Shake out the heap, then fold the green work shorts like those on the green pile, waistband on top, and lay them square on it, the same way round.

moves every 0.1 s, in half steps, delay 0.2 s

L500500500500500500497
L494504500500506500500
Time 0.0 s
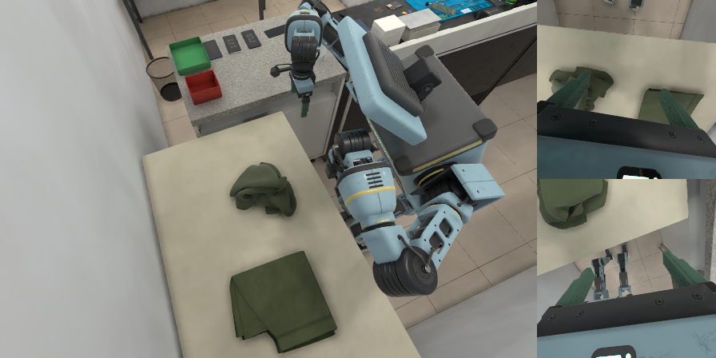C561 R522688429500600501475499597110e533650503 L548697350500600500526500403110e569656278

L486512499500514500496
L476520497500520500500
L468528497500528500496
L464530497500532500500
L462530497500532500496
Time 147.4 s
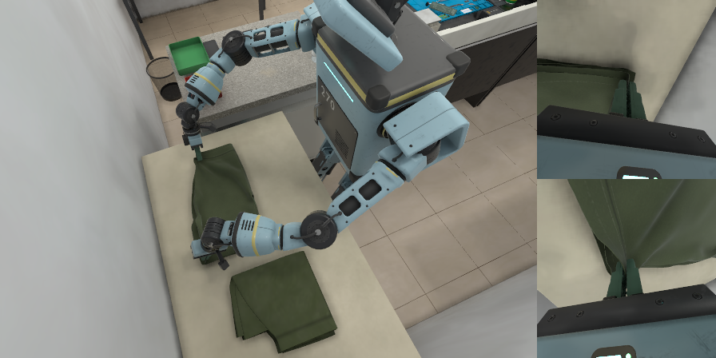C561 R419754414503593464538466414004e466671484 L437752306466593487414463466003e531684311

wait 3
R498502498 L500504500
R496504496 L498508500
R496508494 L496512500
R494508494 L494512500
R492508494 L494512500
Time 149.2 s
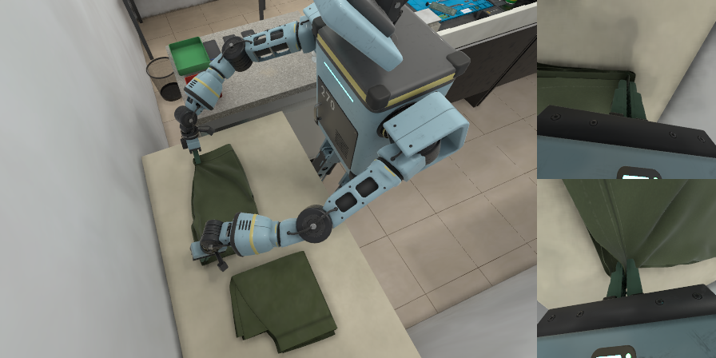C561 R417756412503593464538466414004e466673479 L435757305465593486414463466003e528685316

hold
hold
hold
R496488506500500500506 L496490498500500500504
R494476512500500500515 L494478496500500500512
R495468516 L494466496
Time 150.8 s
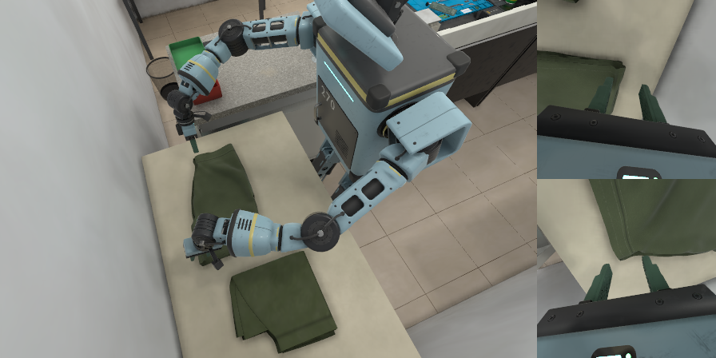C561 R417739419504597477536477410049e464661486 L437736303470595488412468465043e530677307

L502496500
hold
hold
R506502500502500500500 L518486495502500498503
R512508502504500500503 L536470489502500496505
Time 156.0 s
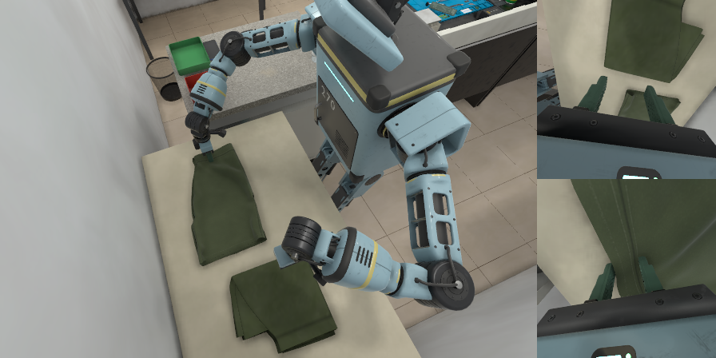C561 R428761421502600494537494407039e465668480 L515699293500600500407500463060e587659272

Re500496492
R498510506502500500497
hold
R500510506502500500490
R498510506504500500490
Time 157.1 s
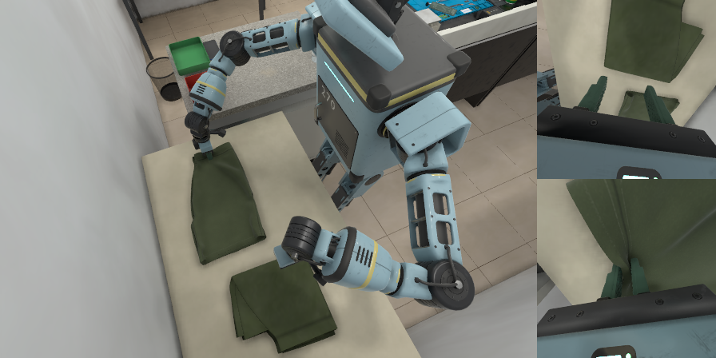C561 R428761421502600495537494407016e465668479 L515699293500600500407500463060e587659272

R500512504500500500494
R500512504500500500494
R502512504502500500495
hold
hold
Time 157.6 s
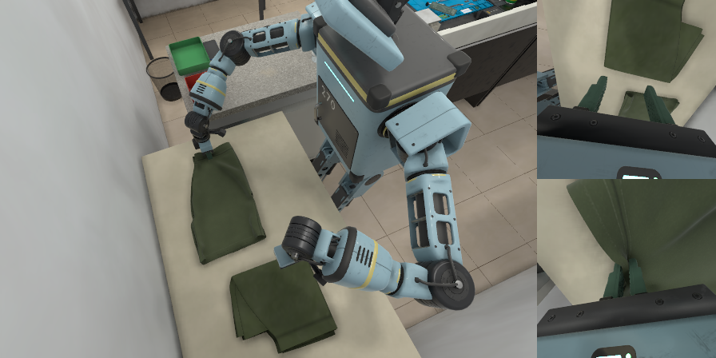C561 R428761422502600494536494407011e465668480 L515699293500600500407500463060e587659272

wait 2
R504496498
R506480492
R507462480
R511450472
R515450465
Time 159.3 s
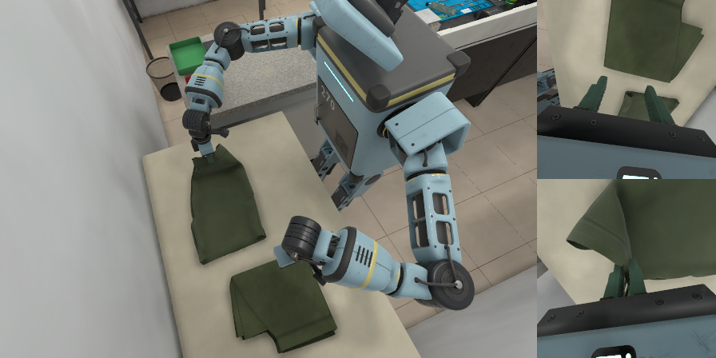C561 R437733400501600494536494407010e462654471 L515699293500600500407500463060e587659272

R518458457498500500500
R518458457
R518458457
R518462455498500500500
R518462455e505476466
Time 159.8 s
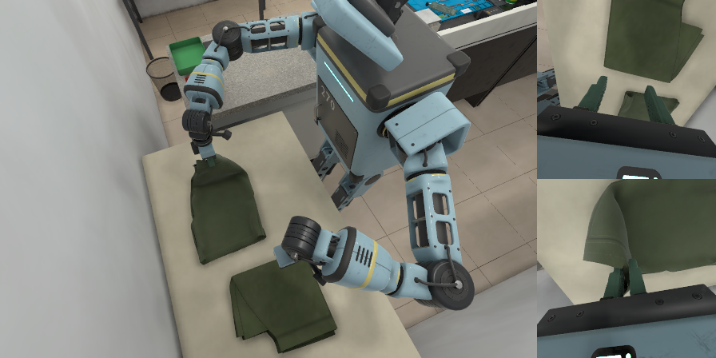C561 R441721388501600493536493407010e462649464 L515699293500600500407500463060e587659272

R518462455498500502500
R518462455
R516466459
R515472463498500500500
R511478472
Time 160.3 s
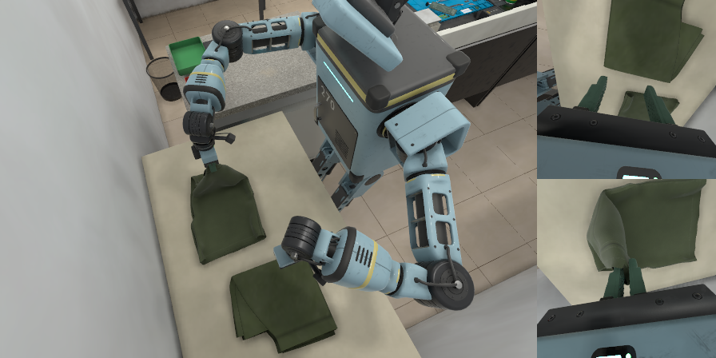C561 R446711376500600491536492407010e464643454 L515699293500600500407500463060e587659272

R509484480
R504492490
hold
hold
hold
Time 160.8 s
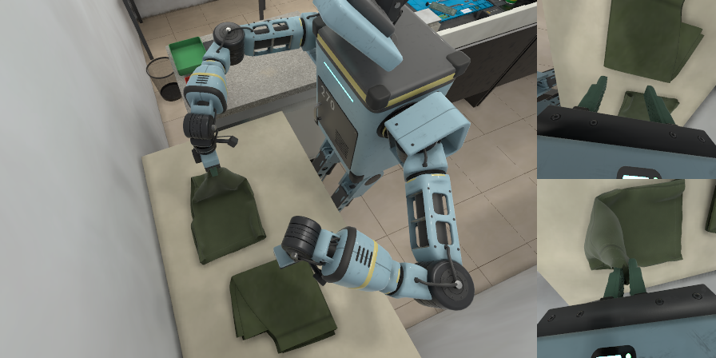C561 R449705369500600491536491407010e465641448 L515699293500600500407500463060e587659272

hold
R500496500 L500504500
Re492500504 L500514500500500498500e498510498
R500496500e484504505 L500522500e496524496
R500500500500500500500e478510507 L500526500e496534494
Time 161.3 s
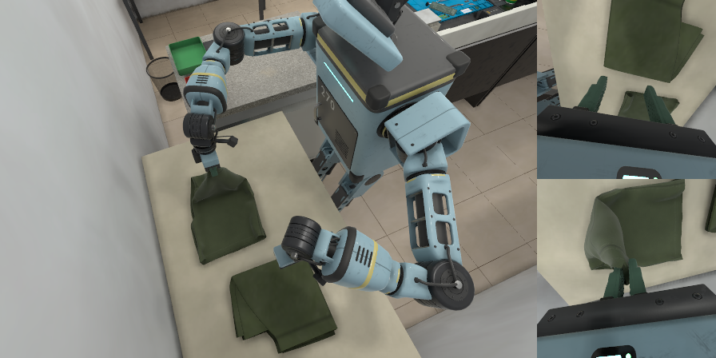C561 R449705369500600491536491407010e465641448 L515699293500600500407500463060e587659272

Re476510507 L500526500500500500500e496536492
Re476516507 L502530500e496540492
Re476520505 L502534500e496544492
R500492500e478520505 L500536500e496546492
Re480526503 L500538500e496548492
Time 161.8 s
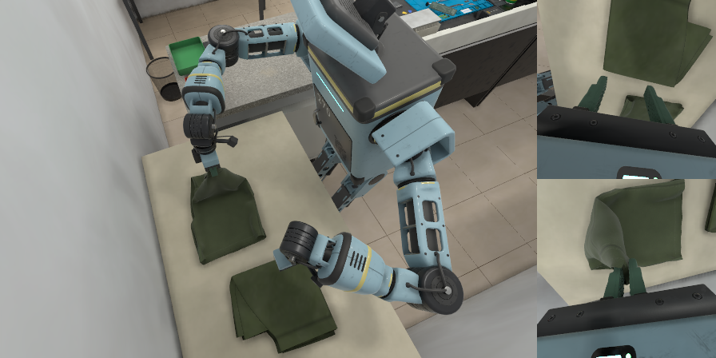C561 R449705369500600490536491407010e460644450 L515707293502600501407502463060e586669271

R500496500e482526503 L500536500e496548494
Re486524501 L500536498e498546494
R502498500e488524498 L500536498e498546496
R502500500e490524498 L500534500e498544496
R500500500e492522498 L500532500e498542496
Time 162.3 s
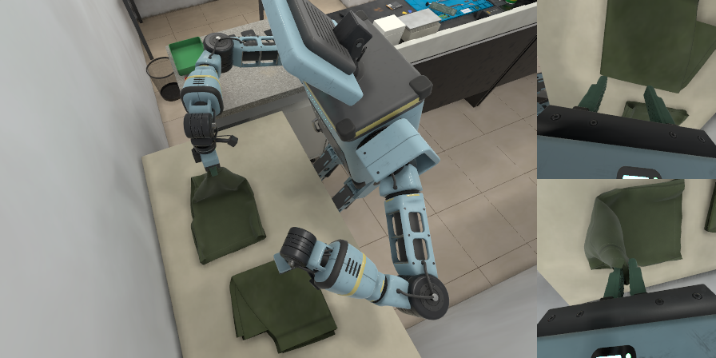C561 R449705369500600490536491407010e455651451 L515718293501600500407501463060e585682269

R500502500e494524498 L500528500500500502500e498540496
Re496520498 L500524500e498534498
R500502500e498514498 L500518500e498526498
Re498508498 L500512500e498518500
Le500512500
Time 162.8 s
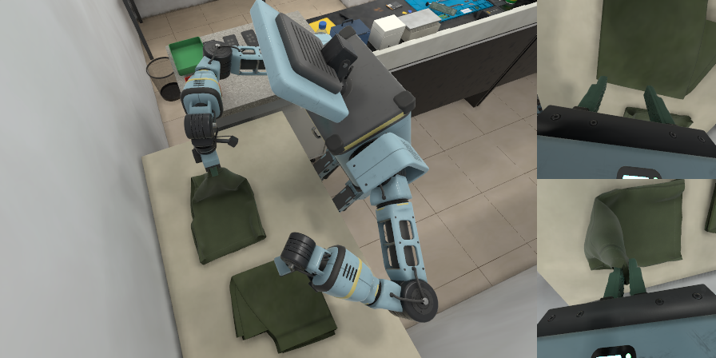C561 R449705369500600490536491407010e452657451 L515726293500600500407501463060e585693268

hold
L500502500
hold
hold
hold
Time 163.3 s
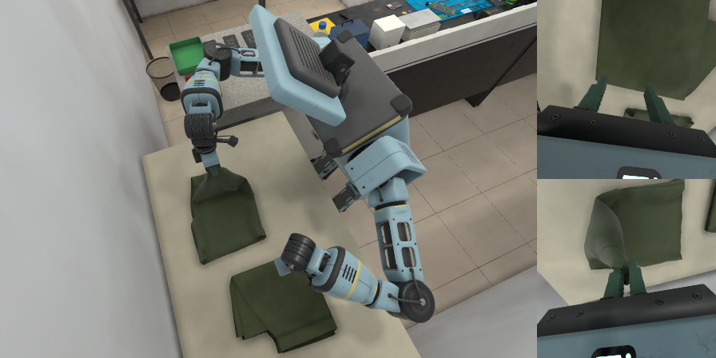C561 R449705369499600490536491407010e452659450 L515727293500600500407500463060e584695268

hold
R496510512
R491522526502500498500
R485532539
R482536545
R482538547502498500500
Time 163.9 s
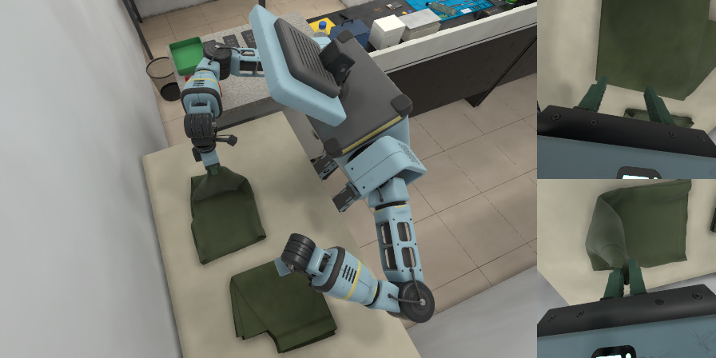C561 R448708372500600491536492407010e451660453 L515727293500600500407500463060e584695268

R482540547
R482542547504500498500
R482542545
R484542543
R482544545502500500500
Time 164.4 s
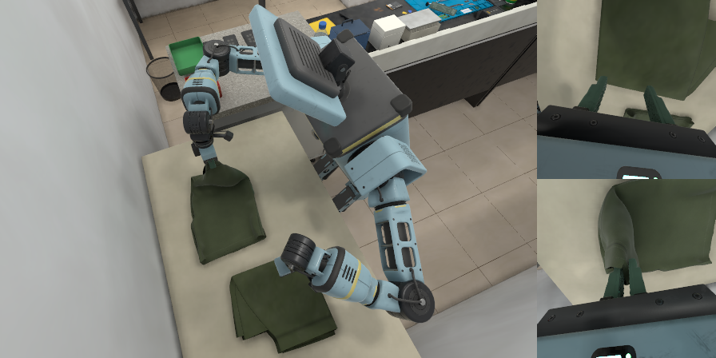C561 R443719385501600493537493407010e449666465 L515727293500600500407500463060e584695268

R482544545
R484544543
R484544541502500500500e503512536
R482546543
R482544541502500500500
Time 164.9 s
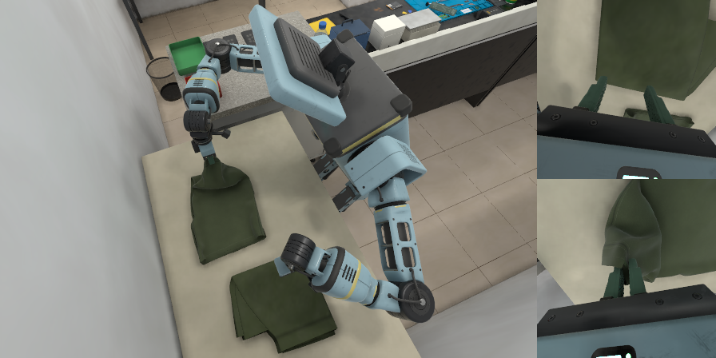C561 R438731397502600494537494407010e449672476 L515727293500600500407500463060e584695268

R484546543502500498500
R484544543
R484542543
R485540539
R485534531
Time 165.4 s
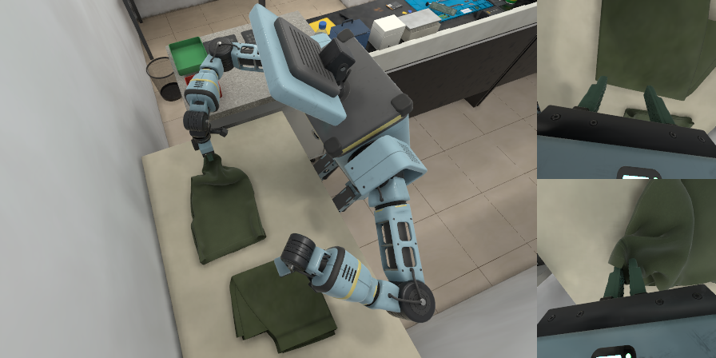C561 R434744409503600495537495407010e450677485 L515727293500600500407500463060e584695268

R489526524
R493518518
R496510510
hold
R500500500
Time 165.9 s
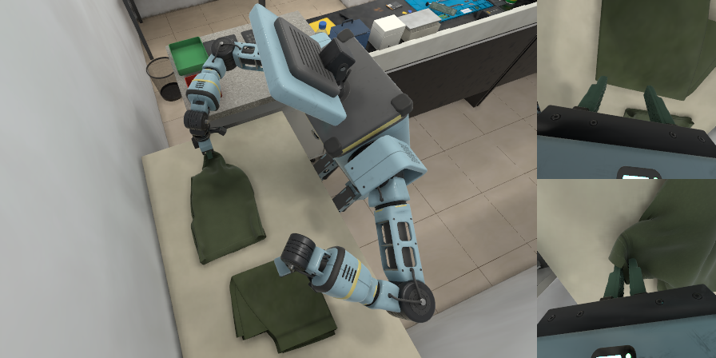C561 R431751416503600495537495407010e452681491 L515727293500600500407500463060e584695268

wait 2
R504488490
R509476478
R513466467
R515460461
R516456459
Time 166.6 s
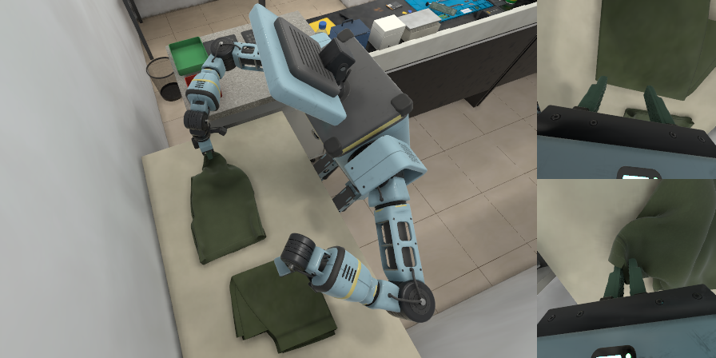C561 R431749414502600495537495407010e451680489 L515727293500600500407500463060e584695268

R516458459
R516458459e495472470
R516456459e495474466
R517456461e497476470
R517456461500500502500e497480464
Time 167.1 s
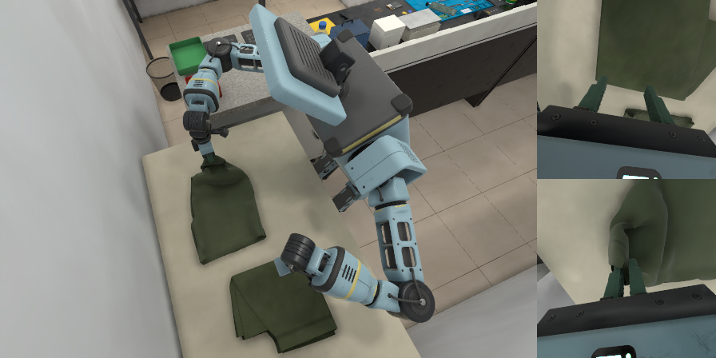C561 R436736402502600495537495407010e449675481 L515727293500600500407500463060e584695268

R516454459498500502500e499478466
R516458459
R516456459
R518460459
R516456459500500502500
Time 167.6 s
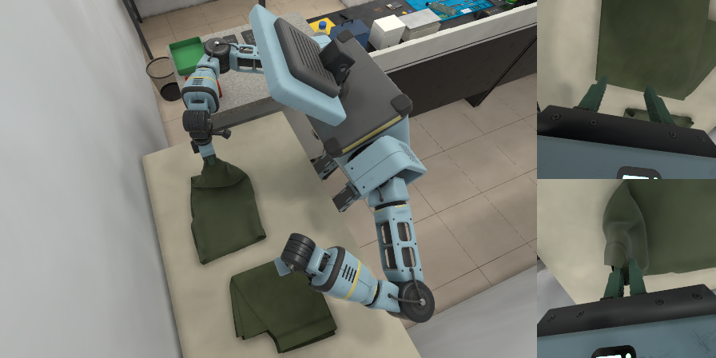C561 R441724391501600495537495407010e449669471 L515727293500600500407500463060e584695268

R516458459
R516460459498500502500
R516460459
R517462463
R513466467
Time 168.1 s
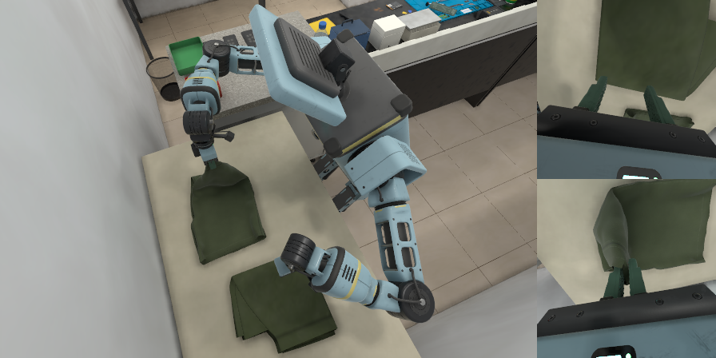C561 R445713381500600494537495407010e450663460 L515727293500600500407500463060e584695268

R509476474500498502500
R507482482
R504490490
hold
hold
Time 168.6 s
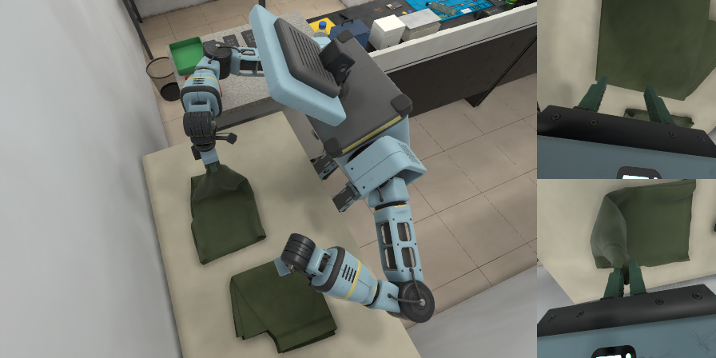C561 R448705372499600494537495407010e452659452 L515727293500600500407500463060e584695268

hold
hold
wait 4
R500498502
R498498504 B500502500
R496500508 B500504500
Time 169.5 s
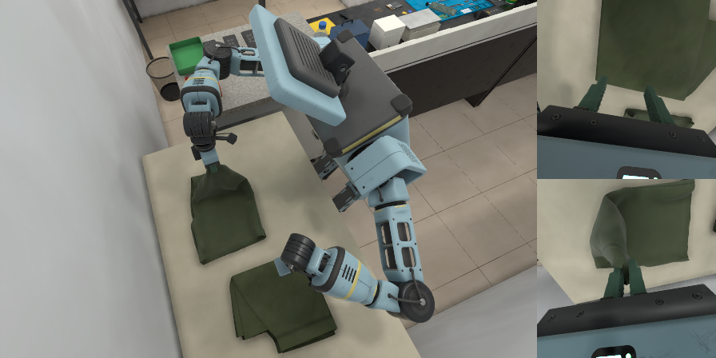C561 R448705372499600494537495407010e452658452 L515727293500600500407500463060e584695268

R496500510 B499506500
R494500512 B499508500
R493498516 B500509500
R491500520 B500511500
R489500522 B500512500
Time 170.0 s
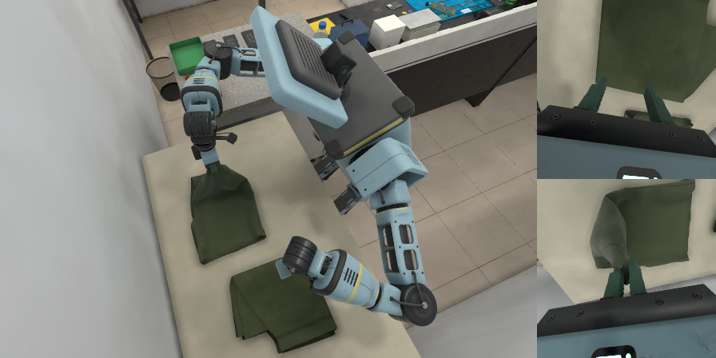C561 R448705373499600494537495407010e453659452 L516727290500600500407500463060e585695266

R489500524 B499513500
R489498524 B499514500
R489498526 B499515500
R487500529 B500516500
R487500529 B500516500
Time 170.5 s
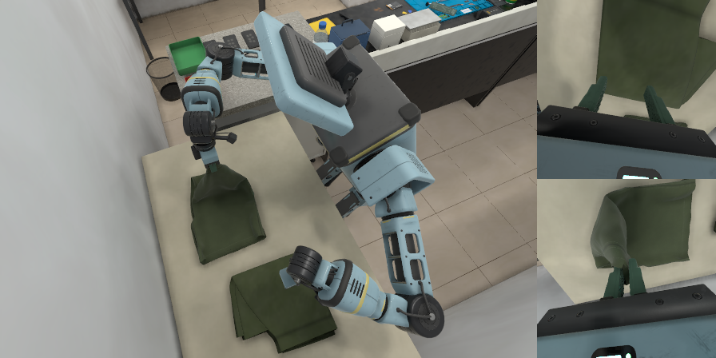C561 R448705373499600494537495407010e454659452 L519727284500600500407500463060e588695259

R487500527e501494526 B499516500
R487500529 B499515500
R489498526 B499514500
R489500526 B500514500
R489500522 B500513500
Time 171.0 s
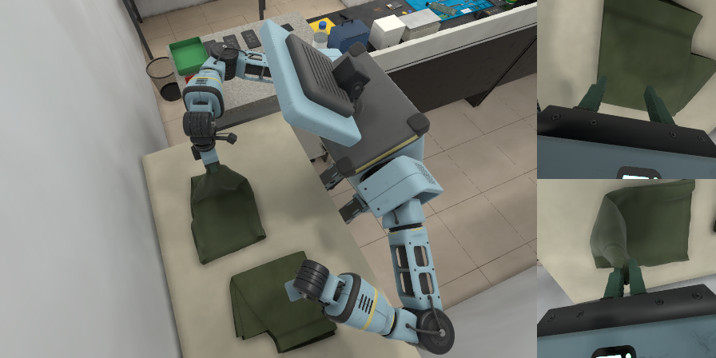C561 R448705372499600494537495407010e458659452 L523727276500600500407500463060e592695251

R491500520 B500511500
R493500518 B499510500
R493500516 B499508500
R494498512 B500506500
R496498508 B500504500
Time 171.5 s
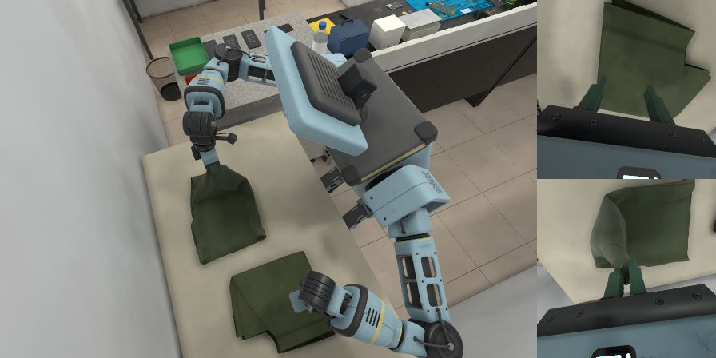C561 R448705372499600494537495407010e461660451 L525727270500600500407500463060e594695245

B500503500
R500500502
hold
hold
hold
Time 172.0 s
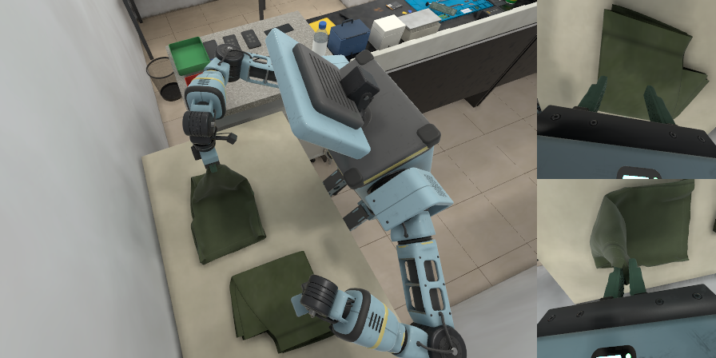C561 R448705372499600494537495407010e462660451 L526727268500600500407500463060e595695243

hold
R507500484
R513500465
R518500451
R522502443
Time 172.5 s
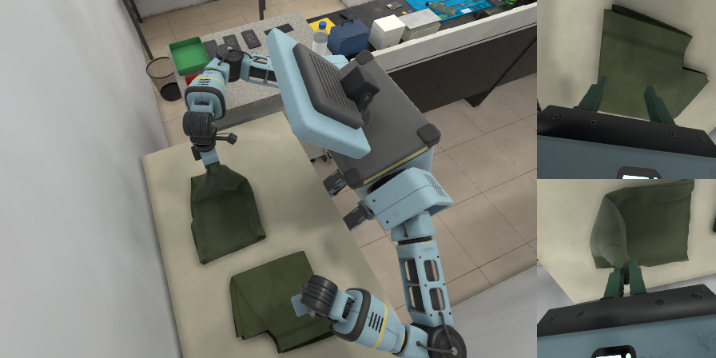C561 R448705372499600494537495407010e461660449 L526727268500600500407500463060e595695243

R524504441498502502500
R522506445
R520514449
R518524453498500500500
R518536453
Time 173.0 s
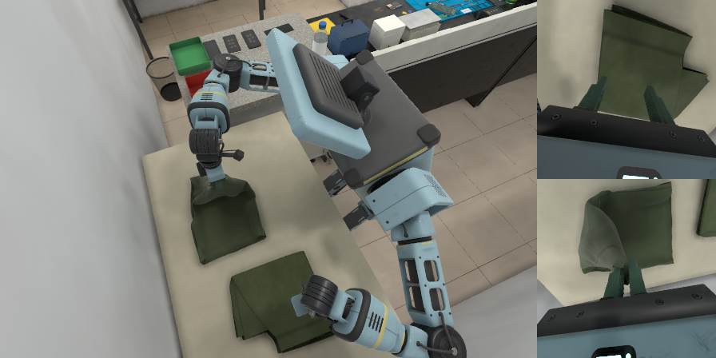C561 R454706356498600494537495407010e461659436 L526727268500600500407500463060e595695243

R518544455498500500500
R516550457498500502500
R516550457
R516548457
R516548457498500500500
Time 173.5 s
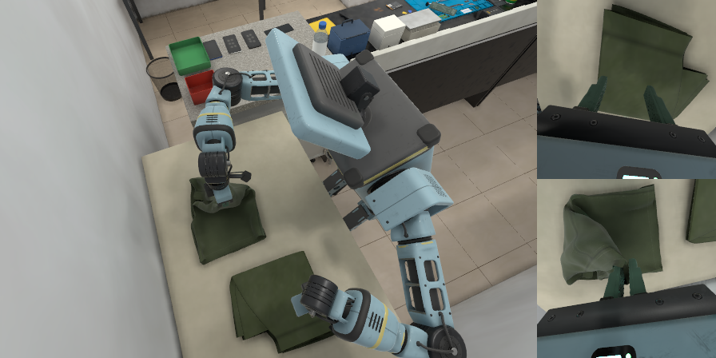C561 R459717344498600493536494407010e462664425 L526727268500600500407500463060e595695243

R516546457
R516542459
R516544459
R516544459
R515540463
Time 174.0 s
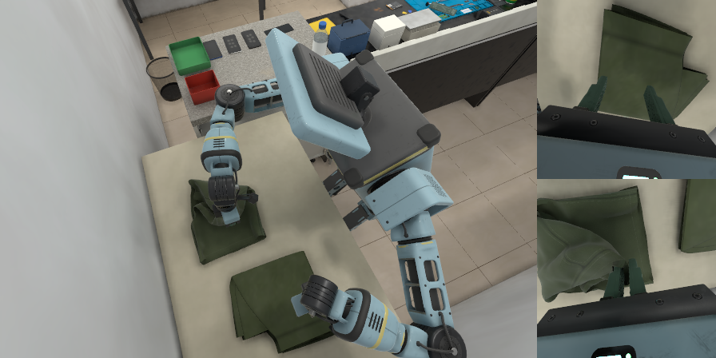C561 R463728333498600492537493407010e464671413 L526727268500600500407500463060e595695243

R513534469
R511526476
R507520482
R504510490
hold
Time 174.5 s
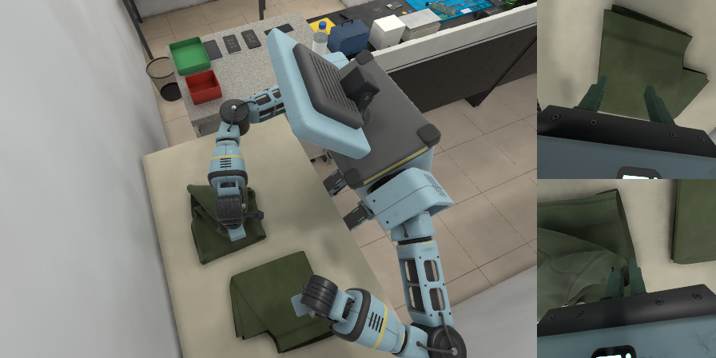C561 R467740323498600492537493407010e468677404 L526727268500600500407500463060e595695243

hold
hold
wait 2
R498496506 L490498502500508500500e490498498
R495492514 L480496505498518502500e478496499
R491490522 L470492507498524502500e466500499
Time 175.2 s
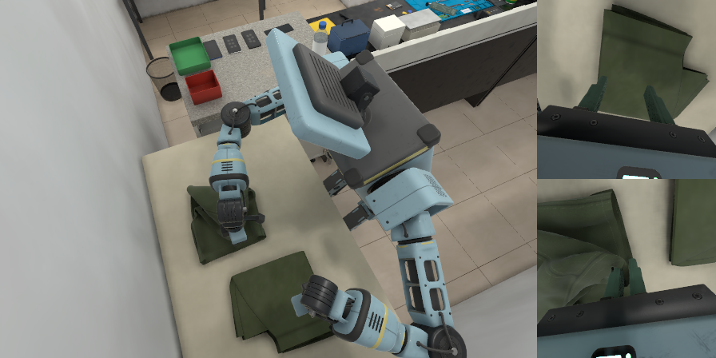C561 R468741321498600492537493407010e469678402 L526727268500600500407501464060e595695243

R489490528 L466492509498530502500e462500499
R487490529 L462492509498532502500e460496500
R487490529 L460492510498532502500e460494500
R487492531e487486531 L460492510498532504500e460490502
R487494533 L460494512496532504500e462492501
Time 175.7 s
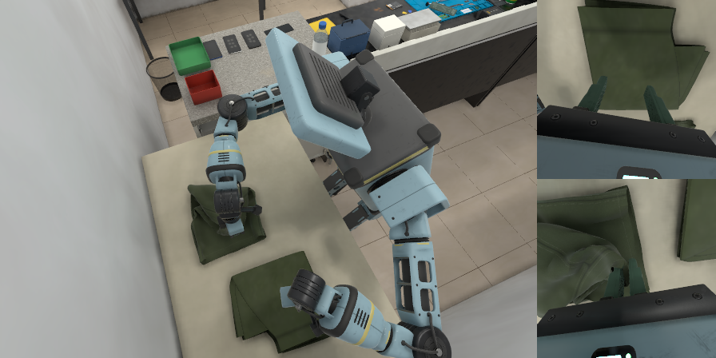C561 R465738328498600491537493407010e466676409 L517725270499600499401499490060e586695243

R489492532 L460494512496532502500e462490501
R487494533 L458496512498532502500e462488503
R485496533 L458496512498530504500e462492505
R487498533 L458496512498532504500e460492508
R487498535 L458498514498532502500e460490508
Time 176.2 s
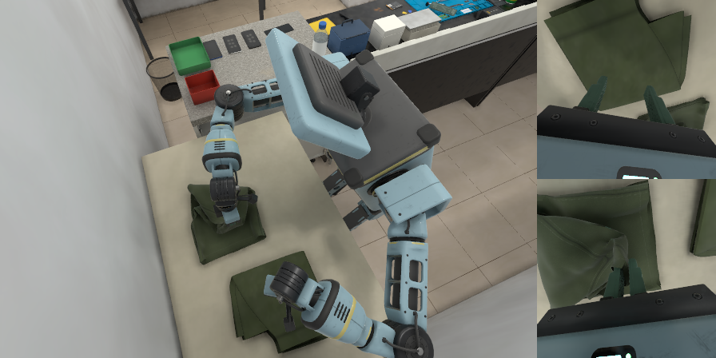C561 R461736337498600491537493407010e463674417 L506724273496600498402496520060e575692244

R485498535 L456498514496532502500e462490507
R485502535 L456500514496530502500
R485502535 L454500514496530502500
R485502537 L454500514496532502500
R485504539 L454498514496532502500
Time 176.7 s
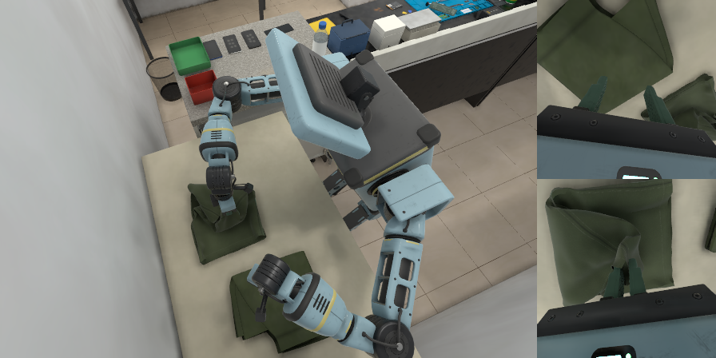C561 R458736347498600491537493407010e461673427 L494724277493600497413496549060e565691246

R485504539 L454500514496532502500
R485506539 L453500516496532502500
R483508539 L453500516496530502500
R484508541 L453500516496530502500
R484510541 L453500516496532502500
